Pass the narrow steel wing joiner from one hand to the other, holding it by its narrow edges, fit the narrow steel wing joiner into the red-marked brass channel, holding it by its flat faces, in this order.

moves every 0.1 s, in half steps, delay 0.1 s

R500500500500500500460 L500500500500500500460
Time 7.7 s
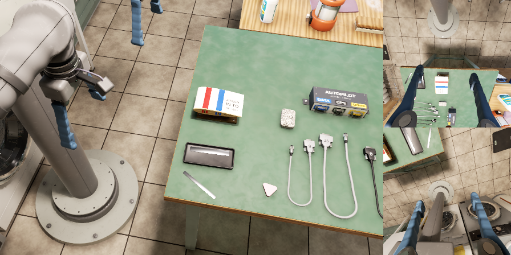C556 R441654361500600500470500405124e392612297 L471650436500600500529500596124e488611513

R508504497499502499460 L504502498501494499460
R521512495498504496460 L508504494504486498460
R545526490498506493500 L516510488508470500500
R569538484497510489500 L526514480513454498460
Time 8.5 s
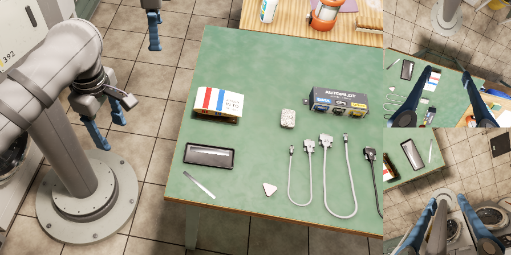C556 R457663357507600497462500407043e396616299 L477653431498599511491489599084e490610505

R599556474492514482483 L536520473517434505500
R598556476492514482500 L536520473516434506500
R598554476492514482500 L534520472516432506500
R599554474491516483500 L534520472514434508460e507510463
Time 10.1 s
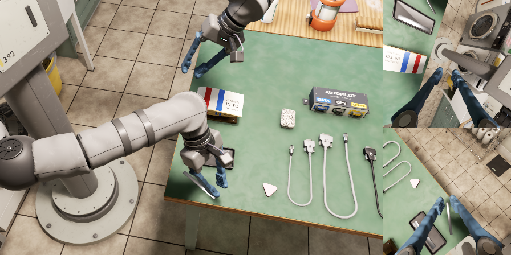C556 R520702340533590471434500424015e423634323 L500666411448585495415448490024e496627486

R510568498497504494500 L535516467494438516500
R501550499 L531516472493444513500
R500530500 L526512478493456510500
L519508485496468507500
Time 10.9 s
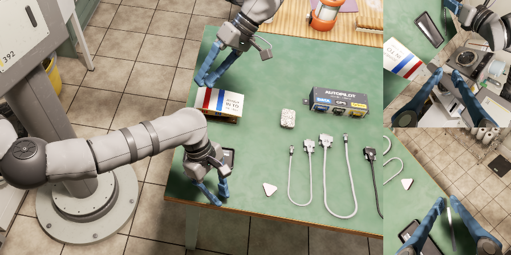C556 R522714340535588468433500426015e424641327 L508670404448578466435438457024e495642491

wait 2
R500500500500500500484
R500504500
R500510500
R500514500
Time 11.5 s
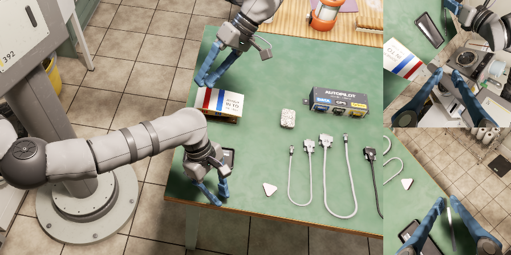C556 R522714340535588468433500426015e424641327 L508670404448578466434438457024e495643491

R503516500
R503514500
R501514499
R500514500
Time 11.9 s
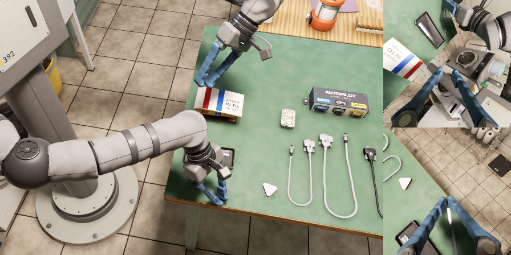C556 R522717340535588468433500426000e425642327 L508670404448578466434438457024e495642491

R499516499
R500514500
R500510500
R500500500
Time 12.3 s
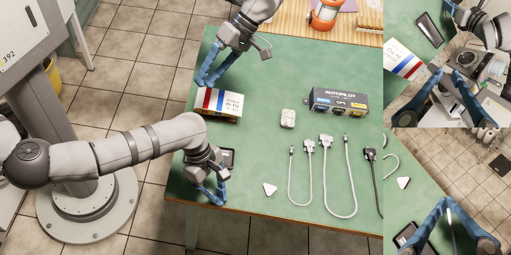C556 R522718340535588468433500426000e424643328 L508670404448578466434438457024e495642491

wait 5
R501506499
R501512499 L501500499500498500500
R499512501 L503502497499496501500
R493512505 L506502497499492501500
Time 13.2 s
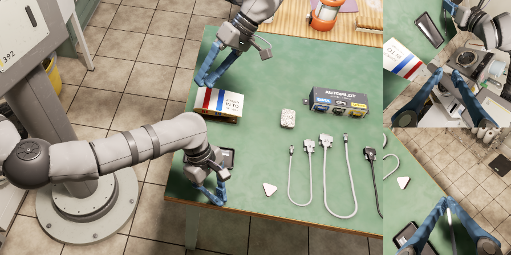C556 R522718340535588468433500426000e425643328 L508670404448578466434438457024e495643491

R489512509 L506504497499492501500
R482512516 L506502497499492501500
R473514524e497494492 L504502496499492501500
R467514530e497484492 L505502494499492501500
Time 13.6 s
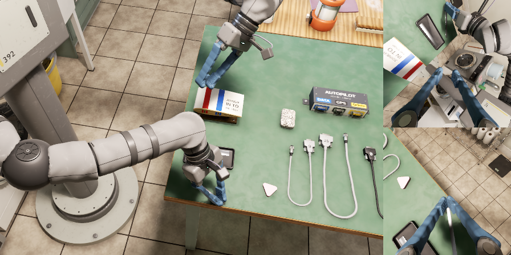C556 R522718340536588468433500426000e424643327 L509670403449578463437437455024e494644492

R463514534 L504502496499492501500
R465514533 L505502494499492501500
R460514534 L506502497499492501500
R463512531 L506502497497492503500
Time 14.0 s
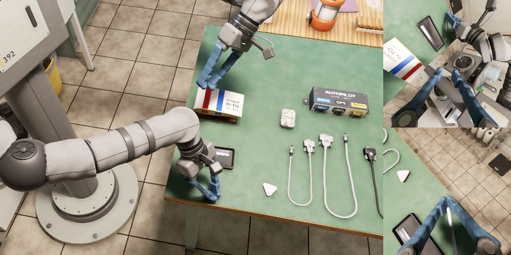C556 R517718344535588468433500426000e424640325 L510671402450577460440436452024e494645492

R479508516 L506504497497492503500
R493506505 L505504494499492501500
R501510499 L506502497499492501500
R500514500 L507502495499492501500
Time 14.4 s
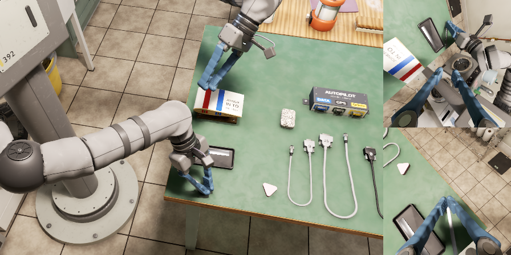C556 R513718348535588468433500426000e423639324 L511671402451576457443435450024e494647493

R486514512 L506502497499492501500
R471512525 L504502496499492501500
R460514534 L504502496499492501500
R459514536 L504502496499492501500
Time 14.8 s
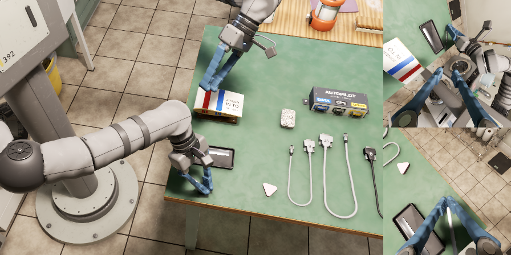C556 R512718349536588468433500426000e423639324 L511671401453575454446434448024e493648494

R462514536 L506502497499492501500
R461512537 L506502497499492501500
R469504528e501482501 L507502495499492501500
R481494518e503474503 L505504494497492503500
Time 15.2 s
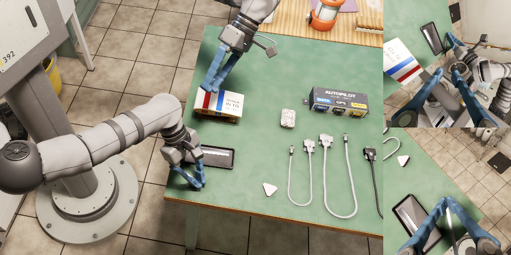C556 R507718353537587467433500426000e422637323 L512672401454574451449433446024e493650494

R486474512505500507500 L504502496497492503500
R488456513506500508516 L506504497499492501500
R466460531513500515500 L506502497499490501500
R440478554521500522500 L504502496499490501500
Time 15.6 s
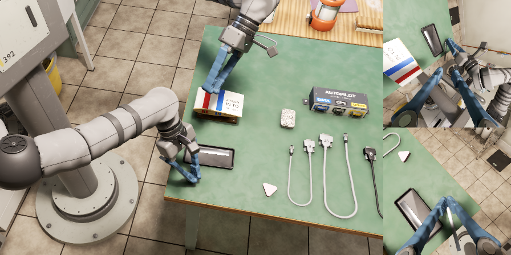C556 R504715356534589469433500426000e422632323 L513672400455573448452432445024e493652495

R422494570525500529500 L504502496499492501500
R417500576527500530500 L504502496497492500500
R420508573527500530500 L506502497497492500500
R428518564524500527500 L506502497499492501500
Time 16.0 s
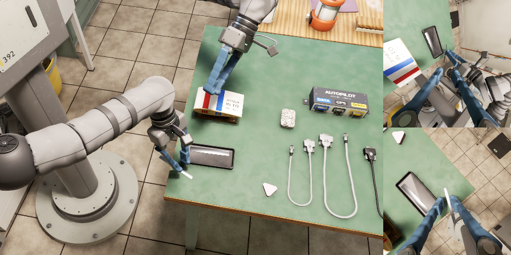C556 R493712366522596481433500426016e421630321 L514673399458573446455431443024e492653496

R445522548518500522500 L507502495499492501500
R465522533512500514500e500528500 L505502494499492501500
R481516518 L504502496499492501500
R492508509503500503500 L503502497499494501500
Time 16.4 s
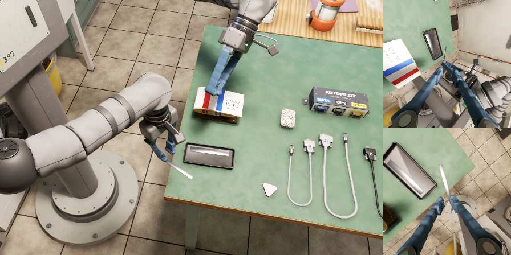C556 R483715375509599492433500426016e421633321 L515673398460572443459430441024e492655496

hold
R500502500 L501502499497498500500
hold
L500500500
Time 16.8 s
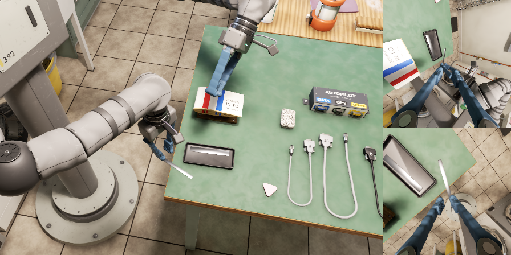C556 R482716376508599493433500426016e421635321 L515673398461571441461430441024e491656497

hold
hold
R498500496500496500500
R498502493500492500500
R498504487500486500500
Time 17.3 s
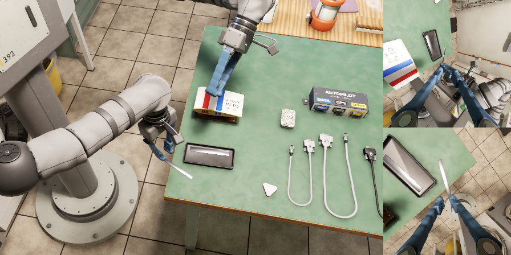C556 R482716376508599493433500425016e421635321 L515673398461571441461429441024e491656497

R498506485500484500500
R499506486500484500500
R498504490500488500500
hold
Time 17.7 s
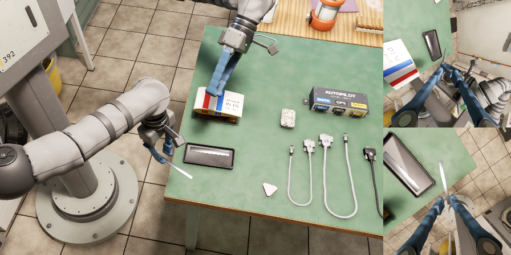C556 R482717374509599494440500420016e419635319 L515673398461571441461429441024e491656497

hold
hold
hold
R500504500
R500506500
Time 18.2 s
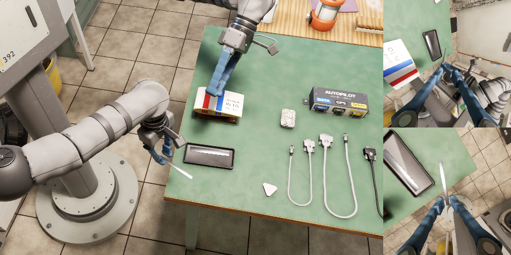C556 R481717373509599494442500418016e419635318 L515673398461571441461429441024e491656497

R500510500
R500512500
R500514500
R500514500
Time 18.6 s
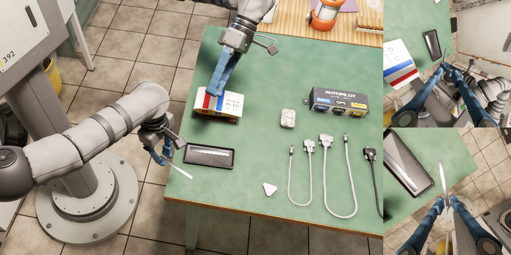C556 R481719373509599494442500418016e419635319 L515673398461571441461429441024e491656497

R500510500
hold
hold
hold
R500500500500500500492
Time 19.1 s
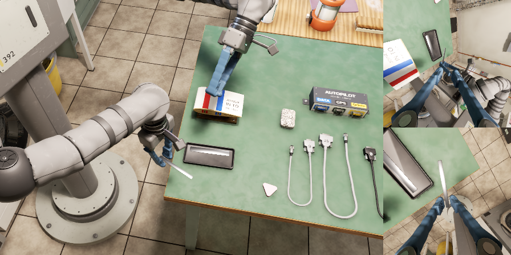C556 R481721373509599494442500418016e419637319 L515673398461571441461429441024e491656497

hold
hold
hold
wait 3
R500500500500500500497
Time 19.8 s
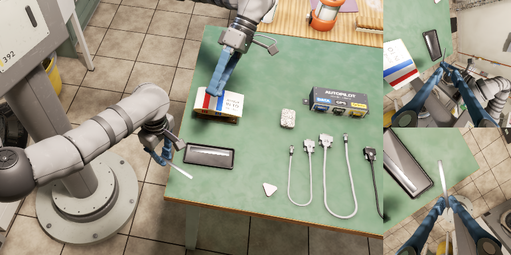C556 R481721373509599494442500418009e419637319 L515673398461571441461429441024e491656497

hold
hold
R500480500 L501504487
R501460499 L499510472
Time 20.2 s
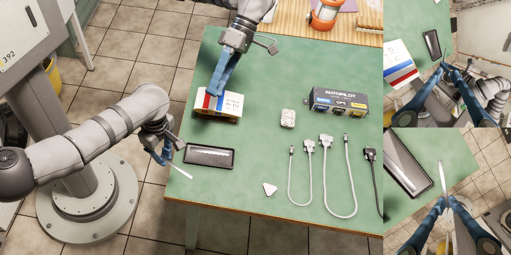C556 R481721373509599494442500418008e419637319 L515673398461571441461429441024e491656497

R506434497507500495500 L498518446
R508424494518498489500 L497524427
R516430488532498480500 L498530414
R522444482543498474500 L496532410
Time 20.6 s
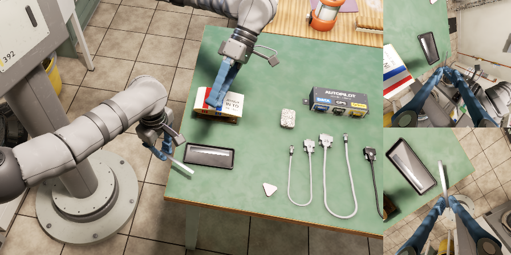C556 R482710373512599499443507418008e417632316 L515676389461571441461429441024e492657491

R527456479548498468500 L496532407
R529458478550498467500 L496530407500498500500
R529458478551498465500e402576438 L496532407e493508415
R527458476551498465500 L496532410e489506417
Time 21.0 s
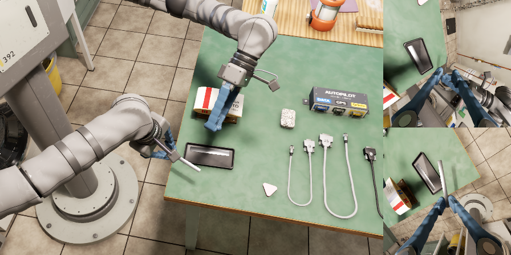C556 R487702369529592526448538424008e403638303 L514682373461571441461429441024e492658478

R526462478547498467500 L496528418e488504424
R522466479540498471500 L497524429e489498435
R516476485530500479500 L498516449e491498451
R511484488519500485500 L499512466
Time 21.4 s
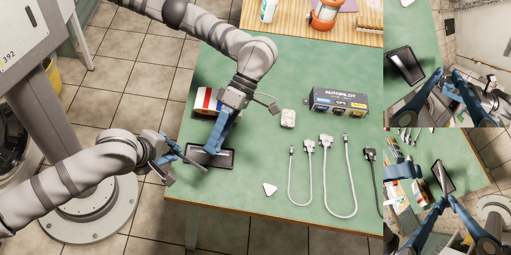C556 R491696366544576548458565436008e390650296 L514686360461570441461429441024e490658464

R505492494 L499506483
R503496497504500496500
L501502499
hold
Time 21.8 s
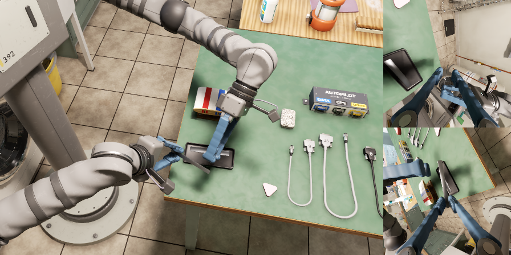C556 R492694365548571553461570441008e385654295 L514687357461571441461429441024e489658460

hold
L500500500
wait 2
L498504496
L495510490
L491520481
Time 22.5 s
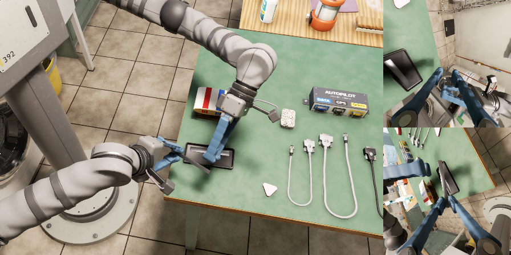C556 R492694365548570553461571441008e385654295 L514688356461571441461429441024e489658460

L486528474499502499500
L483530474
L485528475
L489520482
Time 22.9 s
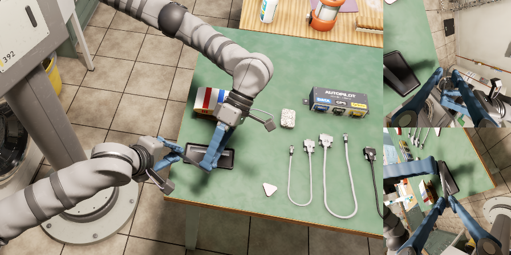C556 R492694365548570553461571441008e385654295 L511692352461570441460429442024e488660457

L492514488
hold
L499504499
hold
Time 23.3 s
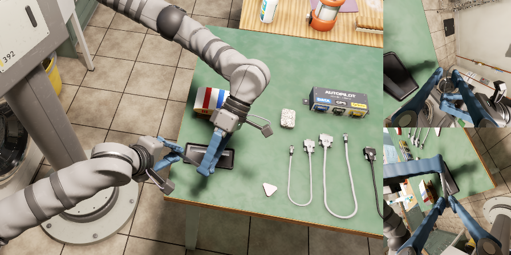C556 R492694365548570553461571441008e385654295 L510695350461570441460429442024e487661456

L500500500500500500476
L500500500
hold
hold
hold
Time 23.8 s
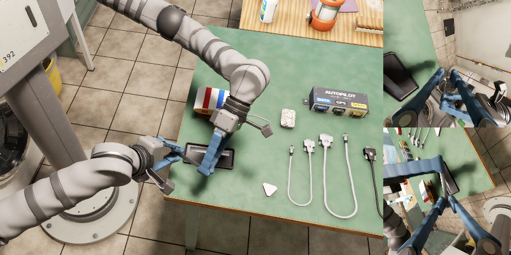C556 R492694365548570553461571441008e385654295 L510695350461570441460429442006e487662456

hold
R500500500
hold
hold
R500500500501500501521
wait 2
R500500500500500500500
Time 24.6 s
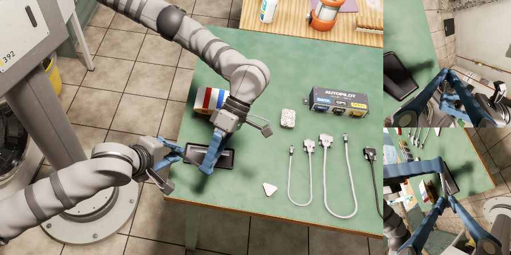C556 R492694365548570553461571441008e385654295 L510695350461570441461429442000e487662456

hold
hold
hold
hold
hold
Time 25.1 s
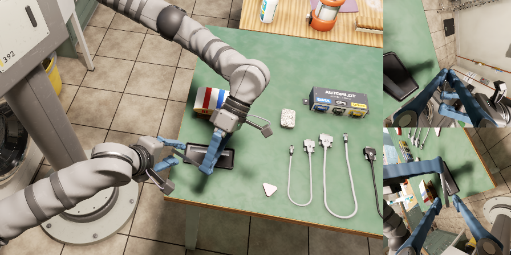C556 R492694365548570553461571441029e385654295 L510695350461570441460429442000e487662456

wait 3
R494492495
R485480486
R472464474
R459454471
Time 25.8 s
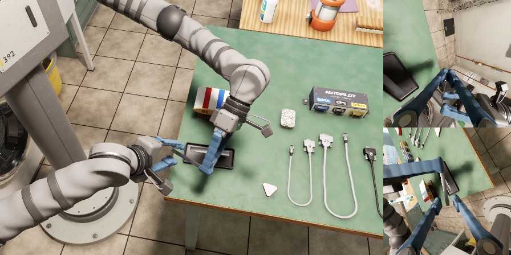C556 R491692364548570553461571441029e384653295 L510695350461570441460429442000e487662456

R445452477 L497502506506506497500
R432456489 L496506513510516493500
R422460502 L493510523518530486500
R418464509 L492512533522542482500
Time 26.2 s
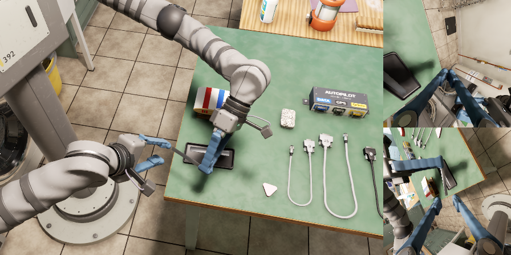C556 R481685360548570553461571441029e377649290 L510695352460573445456432442000e487660455

R416468512 L489514542526550478500
R414470514 L489514544526552472500
R414468514 L491514546524554471500
R416468515 L491514543523554469500
